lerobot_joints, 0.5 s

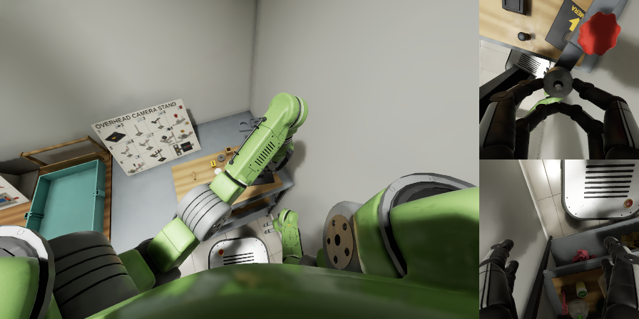R joints 21 -22 0 80 161 68 51, 216 -250 647, 0 0 -100, 0 100 0, 126, tips 18 -74 147, 18 74 147, -18 74 147, -18 -74 147. L joints -50 4 86 26 119 155 -73, 371 -178 1139, -5 -6 -100, 51 -86 2, 35, tips 19 24 146, 18 -27 146, -18 -5 140, -18 5 140. Torso joints 832. Base. Head -7 59. Camera 99 -10 1663, 51 -7 -85, -13 -99 0
{"right_j1.pos": 20.7, "right_j2.pos": -21.9, "right_j3.pos": -0.4, "right_j4.pos": 80.0, "right_j5.pos": 161.4, "right_j6.pos": 67.8, "right_j7.pos": 50.7, "right_grip.pos": 100, "right_thumb_x.pos": 18.4, "right_thumb_y.pos": -73.9, "right_thumb_z.pos": 146.7, "right_index_x.pos": 18.4, "right_index_y.pos": 73.7, "right_index_z.pos": 146.7, "right_middle_x.pos": -18.4, "right_middle_y.pos": 73.7, "right_middle_z.pos": 146.7, "right_ring_x.pos": -18.4, "right_ring_y.pos": -73.7, "right_ring_z.pos": 146.7, "left_j1.pos": -49.9, "left_j2.pos": 4.4, "left_j3.pos": 85.9, "left_j4.pos": 25.9, "left_j5.pos": 118.9, "left_j6.pos": 155.0, "left_j7.pos": -73.3, "left_grip.pos": 28, "left_thumb_x.pos": 19.2, "left_thumb_y.pos": 23.8, "left_thumb_z.pos": 146.1, "left_index_x.pos": 18.4, "left_index_y.pos": -27.4, "left_index_z.pos": 146.4, "left_middle_x.pos": -18.4, "left_middle_y.pos": -4.5, "left_middle_z.pos": 139.7, "left_ring_x.pos": -18.4, "left_ring_y.pos": 4.9, "left_ring_z.pos": 139.7, "t1.pos": 831.7, "forward.pos": 0.0, "left.pos": 0.0, "turn_left.pos": 0.0, "pan.pos": -7.3, "tilt.pos": 58.7}

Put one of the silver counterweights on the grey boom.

{"right_j1.pos": 20.7, "right_j2.pos": -21.9, "right_j3.pos": -0.4, "right_j4.pos": 80.0, "right_j5.pos": 161.4, "right_j6.pos": 67.8, "right_j7.pos": 50.7, "right_grip.pos": 100, "right_thumb_x.pos": 18.4, "right_thumb_y.pos": -73.8, "right_thumb_z.pos": 146.7, "right_index_x.pos": 18.4, "right_index_y.pos": 73.6, "right_index_z.pos": 146.7, "right_middle_x.pos": -18.4, "right_middle_y.pos": 73.6, "right_middle_z.pos": 146.7, "right_ring_x.pos": -18.4, "right_ring_y.pos": -73.6, "right_ring_z.pos": 146.7, "left_j1.pos": -49.8, "left_j2.pos": 3.3, "left_j3.pos": 83.9, "left_j4.pos": 28.6, "left_j5.pos": 120.2, "left_j6.pos": 153.4, "left_j7.pos": -72.0, "left_grip.pos": 16, "left_thumb_x.pos": 18.1, "left_thumb_y.pos": -14.6, "left_thumb_z.pos": 125.3, "left_index_x.pos": 17.4, "left_index_y.pos": 25.6, "left_index_z.pos": 113.4, "left_middle_x.pos": -18.4, "left_middle_y.pos": 24.4, "left_middle_z.pos": 118.8, "left_ring_x.pos": -18.4, "left_ring_y.pos": -24.2, "left_ring_z.pos": 119.2, "t1.pos": 831.8, "forward.pos": 0.1, "left.pos": -0.1, "turn_left.pos": 0.0, "pan.pos": -7.3, "tilt.pos": 58.7}
